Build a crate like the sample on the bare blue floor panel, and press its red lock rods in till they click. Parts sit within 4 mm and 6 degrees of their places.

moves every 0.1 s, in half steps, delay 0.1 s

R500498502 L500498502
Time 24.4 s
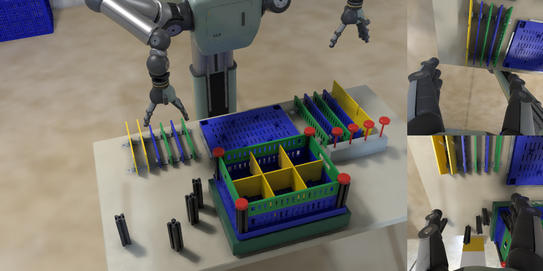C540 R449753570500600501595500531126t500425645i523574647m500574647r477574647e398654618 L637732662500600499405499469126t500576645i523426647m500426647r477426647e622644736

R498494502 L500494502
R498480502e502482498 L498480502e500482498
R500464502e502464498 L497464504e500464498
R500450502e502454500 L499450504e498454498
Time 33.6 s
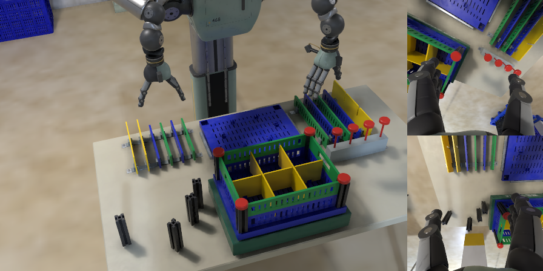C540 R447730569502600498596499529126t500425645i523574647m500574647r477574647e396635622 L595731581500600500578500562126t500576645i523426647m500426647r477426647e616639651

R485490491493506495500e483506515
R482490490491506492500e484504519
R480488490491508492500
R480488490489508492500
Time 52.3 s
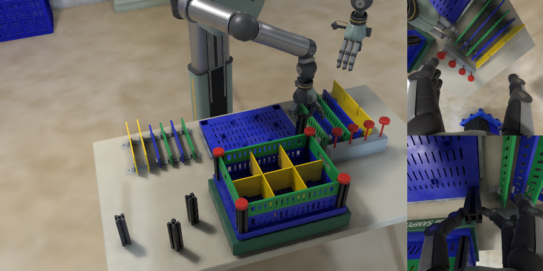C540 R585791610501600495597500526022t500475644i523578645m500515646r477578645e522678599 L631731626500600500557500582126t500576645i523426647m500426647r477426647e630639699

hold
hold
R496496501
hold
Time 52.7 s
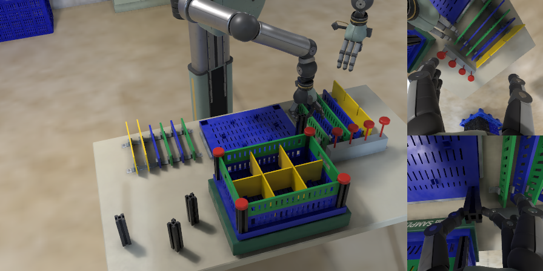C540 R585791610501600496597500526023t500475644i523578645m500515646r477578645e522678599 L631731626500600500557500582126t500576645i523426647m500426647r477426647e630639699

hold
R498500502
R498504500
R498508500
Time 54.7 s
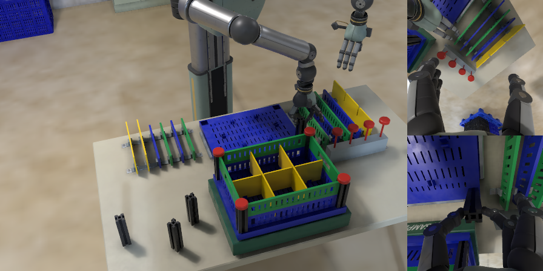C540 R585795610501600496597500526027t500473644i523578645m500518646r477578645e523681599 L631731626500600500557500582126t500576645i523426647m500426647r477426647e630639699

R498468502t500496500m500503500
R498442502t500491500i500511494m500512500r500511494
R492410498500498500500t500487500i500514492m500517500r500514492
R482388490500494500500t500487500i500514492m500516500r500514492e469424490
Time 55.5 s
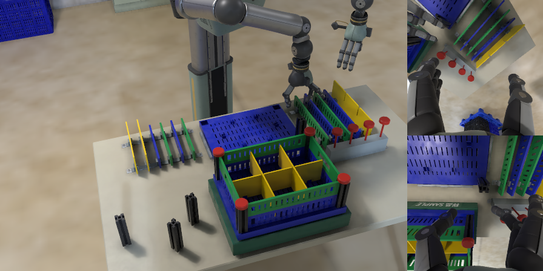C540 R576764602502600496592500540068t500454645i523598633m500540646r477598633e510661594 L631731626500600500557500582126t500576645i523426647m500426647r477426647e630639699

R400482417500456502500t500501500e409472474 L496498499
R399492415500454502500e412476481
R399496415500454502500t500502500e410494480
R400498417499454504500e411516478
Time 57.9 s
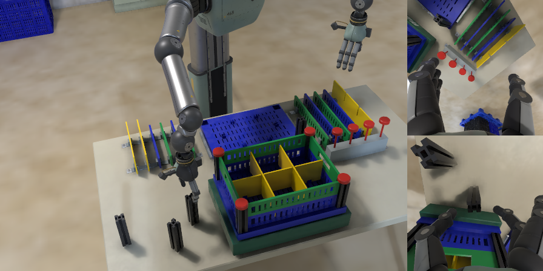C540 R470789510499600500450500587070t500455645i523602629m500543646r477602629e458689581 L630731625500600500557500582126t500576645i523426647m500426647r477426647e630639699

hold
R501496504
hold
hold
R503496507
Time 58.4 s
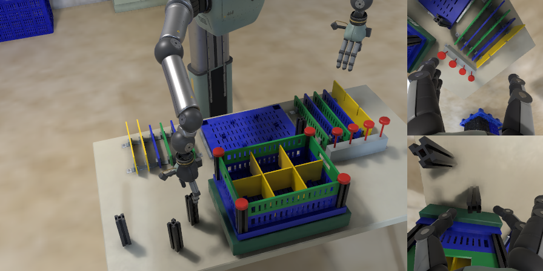C540 R470789510499600500450500587070t500455645i523602629m500543646r477602629e458689581 L630731625500600500557500582126t500576645i523426647m500426647r477426647e630639699

R502494509
hold
hold
R501498506
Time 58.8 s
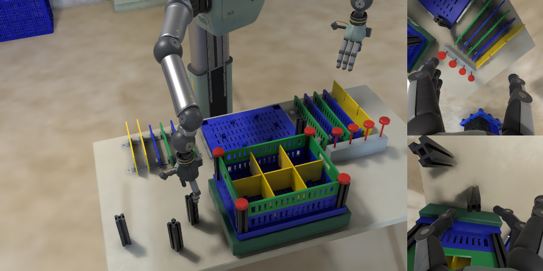C540 R470789511499600500450500587070t500455645i523602629m500543646r477602629e457688581 L630731626500600500557500582126t500576645i523426647m500426647r477426647e630639699

hold
R501504504t500503500m500497500
R499520504t500506500m500494500
R499536504500500498500t500509500m500491500
R502540502t500511500m500489500
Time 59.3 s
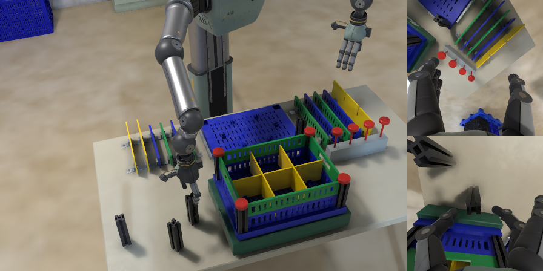C540 R470792511499600500450500587063t500458645i523602629m500539646r477602629e459690581 L630731626500600500557500582126t500576645i523426647m500426647r477426647e630639699

R501532504t500512500m500488500
R501516506t500512500m500488500
Rt500512500m500488500
Rt500512500m500489500
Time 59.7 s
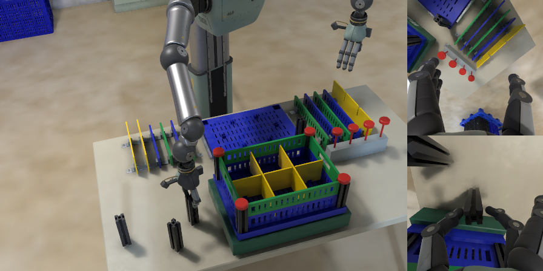C540 R470798510500600500450500587034t500472645i523602629m500524647r477602629e462695581 L630731625500600500557500582126t500576645i523426647m500426647r477426647e630639699

Rt500507500m500495500
Rt500501500m500499500
Rt500504498i500498502m500491496r500498502
Rt500509496i500495505m500483493r500495504
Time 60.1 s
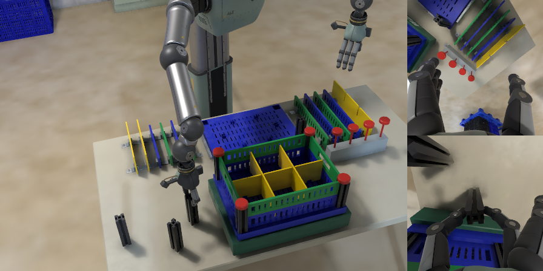C540 R470798510500600500450500587027t500476645i523602629m500521647r477602629e462695581 L630731626500600500557500582126t500576645i523426647m500426647r477426647e630639699

Rt500513495i500494505m500479491r500494505
Ri500494505m500481493r500494505
Ri500494505r500494505
R499494506t500507498i500493505m500488497r500493505
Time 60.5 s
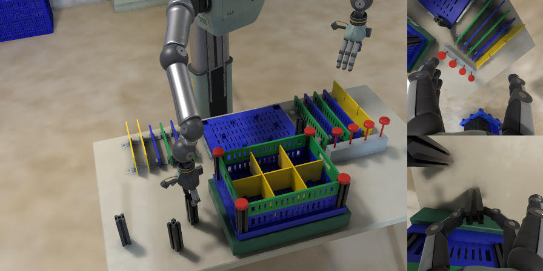C540 R470798510500600500450500587024t500477644i523596635m500519646r477596634e462695581 L630731625500600500557500582126t500576645i523426647m500426647r477426647e630639699

R499494506t500506499m500491498r500493505
Ri500494504r500493504
Ri500494504m500490497r500493504
Rt500506498i500494504r500493504
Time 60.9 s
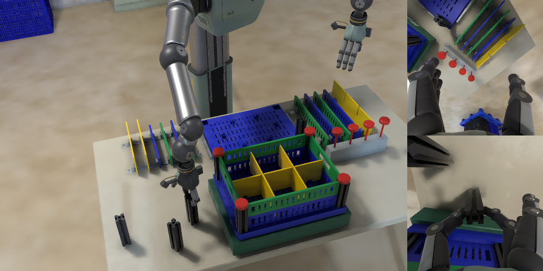C540 R470798510500600500450500587025t500477645i523589640m500519647r477588640e462695581 L630731625500600500557500582126t500576645i523426647m500426647r477426647e630639699

Ri500496502r500493504
R500478508
R500456510
R500444533500508500500i500498501r500498501
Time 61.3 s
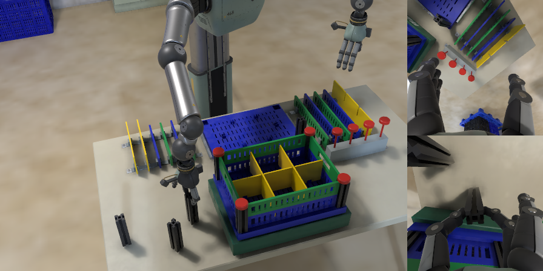C540 R470794511500600500450500587025t500477645i523584643m500519647r477581644e459692581 L630731625500600500557500582126t500576645i523426647m500426647r477426647e630639699

R502442562500514500500t500507498i500497501m500488496
R504450584500520500500t500509497m500486495
R506472603500524500500t500511497i500497501m500483494r500499500
R509488618500528500500t500513495i500497501m500481492
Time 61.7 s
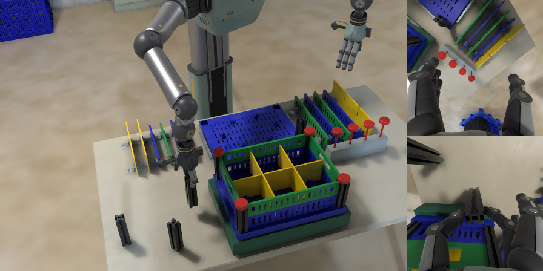C540 R471785524500600499461501592024t500477645i523581644m500519646r477580645e441684584 L630731626500600500557500582126t500576645i523426647m500426647r477426647e630639699

R512494627502530500500t500514495m500479491r500499500
R515496631502532498500i500498501r500499500
R525498633500534498500m500479491
R533498633502534500500
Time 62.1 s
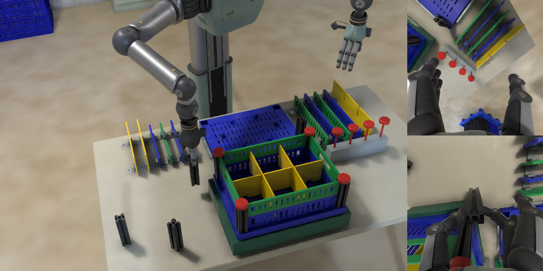C540 R473784551500600499484501599023t500478644i523578645m500518646r477578645e421684594 L630731625500600500557500582126t500576645i523426647m500426647r477426647e630639699

R544498627502534500500
R555498625502536498500
R564498619502538498500
R571498616502538498500e550496465
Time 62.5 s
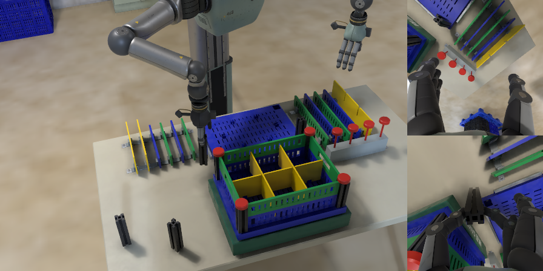C540 R483784578500600498510502599023t500477644i523578645m500518646r477578645e416685597 L630731626500600500557500582126t500576645i523426647m500426647r477426647e630639699

R576498613502536500500e570496455
R579496605500536500500e592502449
R585498605500538498500e614506449
R588496601502538498500e638492452
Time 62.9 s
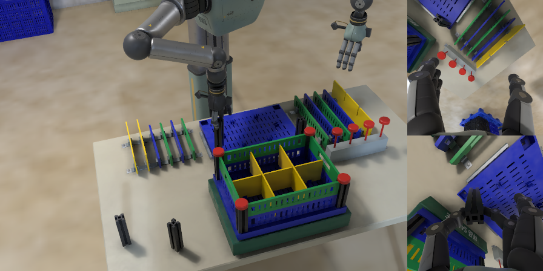C540 R502784604500600498540502591023t500477644i523578645m500518646r477578645e438686585 L630731626500600500557500582126t500576645i523426647m500426647r477426647e630639699

R592496602502538498500e663482459
R591498597500536498500e670486477
R590496599500536498500e678482497
R588496599502536500500e674488516
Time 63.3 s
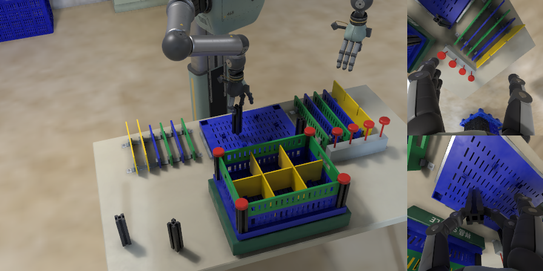C540 R520784623501600498561501579023t500477644i523578645m500518646r477578645e465683580 L630731625500600500557500582126t500576645i523426647m500426647r477426647e630639699

R590496599502536500500e668488535
R590496599500536498500e659484552
R589496597500536498500e641494562
R588498599500538498500e630488575
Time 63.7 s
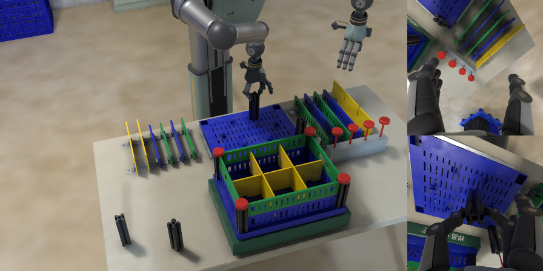C540 R540783644500600497580502560023t500477644i523578645m500518646r477578645e503679587 L631731626500600500557500582126t500576645i523426647m500426647r477426647e630639699

R588498599500538498500e617486580
R586498592500534498500e596504582
R577504587500532498500e575524572
R561514571502526498500e557528564
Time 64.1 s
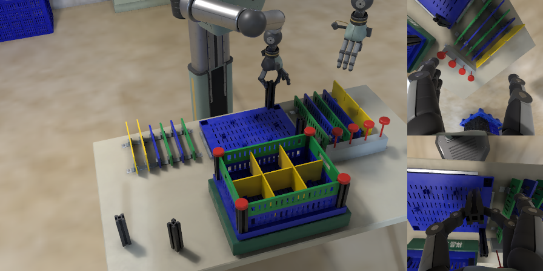C540 R559784665500600497593501536023t500477644i523578645m500518646r477578645e530678605 L631731626500600500557500582126t500576645i523426647m500426647r477426647e630639699

R539526542500516498500
R517532520500508498500
R503518507
hold
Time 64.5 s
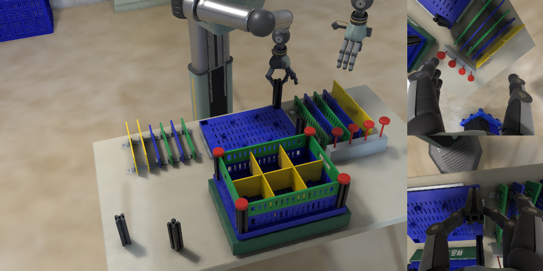C540 R567789673500600497597501525023t500477644i523578645m500518646r477578645e539684616 L631731626500600500557500582126t500576645i523426647m500426647r477426647e630639699

hold
hold
hold
hold
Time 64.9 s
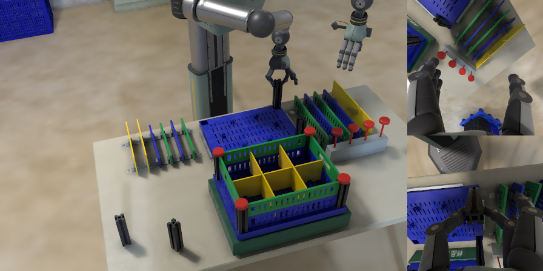C540 R567789673501600497597500525023t500477644i523578645m500518646r477578645e539685616 L631731626500600500557500582126t500576645i523426647m500426647r477426647e630639699

R496500497
R495502495
hold
hold
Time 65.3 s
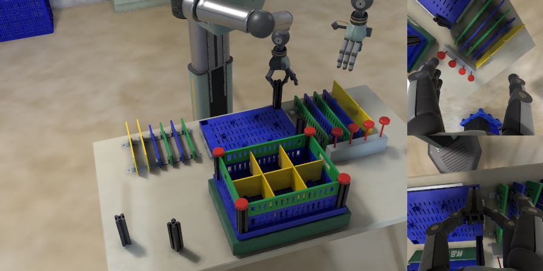C540 R567790672501600498597500525023t500477644i523578645m500518646r477578645e539685615 L631731626500600500557500582126t500576645i523426647m500426647r477426647e630639699

hold
R496498499
R495500497500498498500
R495504495
R495508497
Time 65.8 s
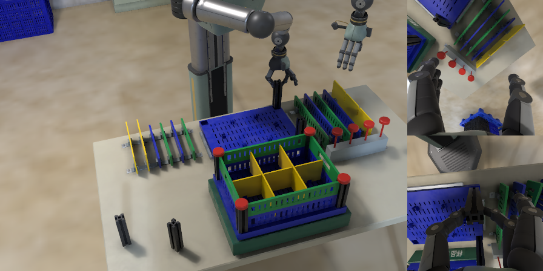C540 R567790672501600498597499526023t500477644i523578645m500518646r477578645e538685614 L631731626500600500557500582126t500576645i523426647m500426647r477426647e630639699

R496510499
R498510502
R498508502
R498508502
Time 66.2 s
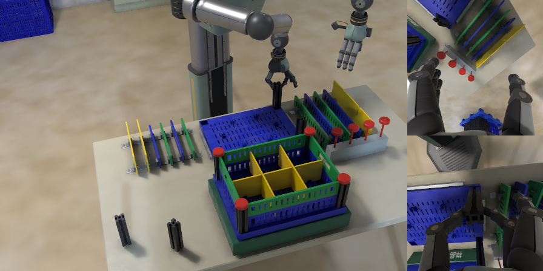C540 R567793672501600498596499526023t500477644i523578645m500518646r477578645e538687615 L631731626500600500557500582126t500576645i523426647m500426647r477426647e630639699

R498510502
R498510500
R498508500
R496508501
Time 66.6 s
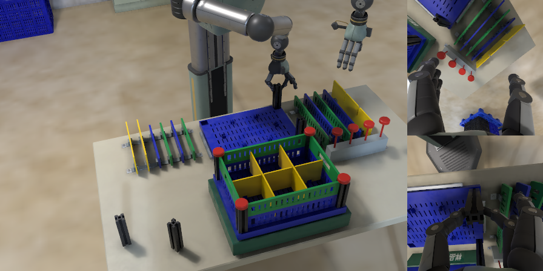C540 R567795672501600498596499526023t500477644i523578645m500518646r477578645e538689615 L631731626500600500557500582126t500576645i523426647m500426647r477426647e630639699

R496506501
hold
hold
Rt500510496m500484494
R498498500t500504499m500494498
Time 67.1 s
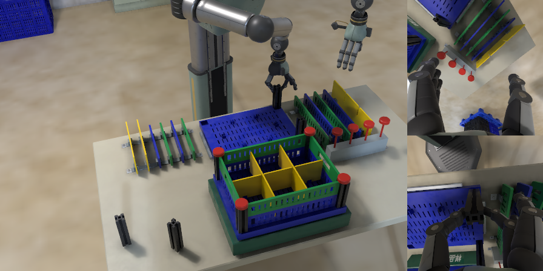C540 R567796672501600498596499526024t500477644i523578645m500519646r477578645e538689615 L631731626500600500557500582126t500576645i523426647m500426647r477426647e630639699

R498496500t500499500m500501500
R496496501
R496494501t500499500
R498490502t500499500m500500499
R496468499t500497500m500502500
R493446493t500493500i500508496m500508500r500508496
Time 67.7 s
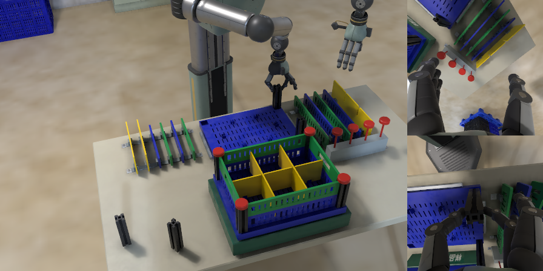C540 R567794672501600498596499526028t500475645i523578645m500521646r477578645e538687614 L631731626500600500557500582126t500576645i523426647m500426647r477426647e630639699

R480432466t500489500i500514492m500512500r500516491e469448461
R464428436t500488500i500514492m500513500r500517491e446438442
R449442408500498500500t500488500i500513491m500512500r500513492
R442462393t500488500i500511493m500512500r500510492
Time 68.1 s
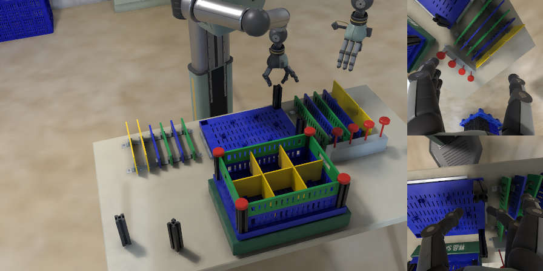C540 R563782664501600498597499526047t500467645i523589639m500531646r477591638e532678607 L631731626500600500557500582126t500576645i523426647m500426647r477426647e630640699

R439474388500498502500i500509494r500505496
R441474386500496502500t500495500i500506495r500503498
R441474388i500503497r500503497e379470443
R440476390500498500500i500502498r500504496e374470455
